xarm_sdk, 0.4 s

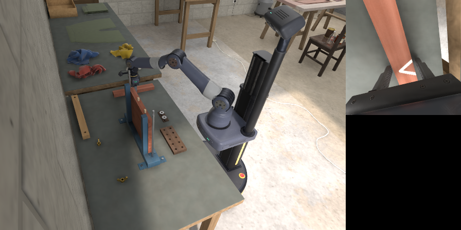R 458 -502 778, 0 0 -100, 0 -100 0, 61. Base. Camera 841 846 1789, -35 -66 -67, -91 41 7
arm.set_servo_cartesian([458.1, -501.7, 777.8, 179.8, 0.2, -0.2])
arm.set_gripper_position(473)
base.move(0.0, 0.0, 0.0)

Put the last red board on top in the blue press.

arm.set_servo_cartesian([458.0, -502.1, 777.9, 179.8, 0.2, -0.2])
arm.set_gripper_position(38)
base.move(0.1, -0.1, 0.0)
